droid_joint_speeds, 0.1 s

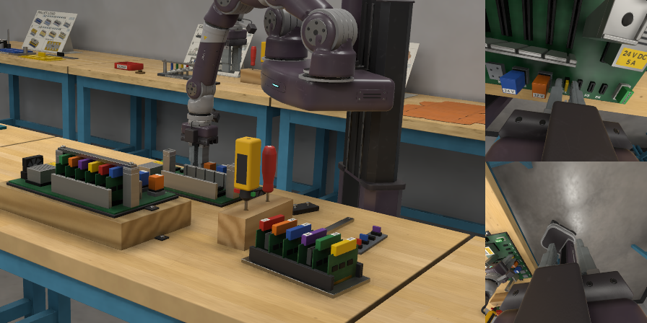R joints 72 -2 42 106 0 34 -23, 156 -478 1129, 0 0 -100, -75 -66 0, 40. L joints -52 54 32 77 -1 17 95, 309 -127 893, 0 1 -100, 66 -75 0, 18. Torso joints 875. Base. Camera 624 1849 1415, -21 -95 -24, -98 21 4

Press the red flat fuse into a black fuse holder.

[0.01, 0.00, 0.00, 0.00, 0.00, 0.00, -0.01, 0.58, 0.00, -0.11, 0.00, 0.07, 0.00, 0.04, 0.00, 0.81, 0.001, 0.000, 0.000, 0.00]
